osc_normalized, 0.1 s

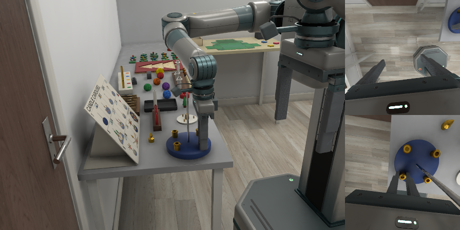R 501 89 41, 0 0 -100, -15 -99 0, 23. L 414 441 260, 0 0 -100, 0 -100 0, 128. Base. Camera 766 892 541, -18 -89 -42, -97 22 -4

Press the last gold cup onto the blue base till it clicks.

[0.000, 0.000, 0.000, 0.000, 0.000, 0.000, 0.44, -0.002, 0.000, 0.001, 0.000, 0.000, 0.000, -1.00, 0.000, 0.000, 0.000]
